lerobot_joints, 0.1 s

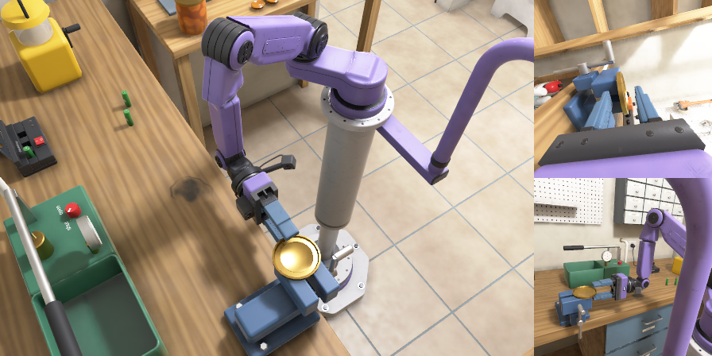R joints 53 -77 53 128 114 90 -90, 333 218 125, 1 100 -1, 1 1 100, 42. Camera 572 535 910, -29 -47 -83, -85 53 -1
{"j1.pos": 53.0, "j2.pos": -76.5, "j3.pos": 52.8, "j4.pos": 127.6, "j5.pos": 114.0, "j6.pos": 89.8, "j7.pos": -89.5, "grip.pos": 44}

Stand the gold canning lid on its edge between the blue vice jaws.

{"j1.pos": 53.0, "j2.pos": -76.6, "j3.pos": 53.2, "j4.pos": 127.2, "j5.pos": 113.9, "j6.pos": 90.2, "j7.pos": -90.2, "grip.pos": 2}
